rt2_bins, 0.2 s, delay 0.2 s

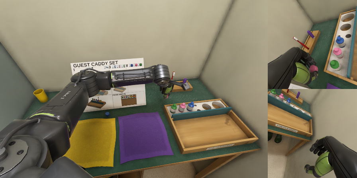R 386 -381 195, -1 -2 -100, 97 24 -1, 42, tips 15 18 124, 21 75 125, 4 75 125, -12 76 122, -28 78 109. L 592 118 136, 0 -1 -100, -100 9 0, 16, tips 15 -32 124, 21 -63 125, 3 -64 125, -12 -58 122, -28 -60 110. Base. Head 30 42. Camera 95 40 610, 64 37 -67, 50 -87 0

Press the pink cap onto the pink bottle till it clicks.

0 128 128 128 128 128 128 143 128 128 128 128 128 128 128 128 128 128 128 128 128 128 128 133 109 128 129 127 146 251 127 128 128 128 128 128 128 129 128 128 128 128 128 128 128 128 128 128 128 128
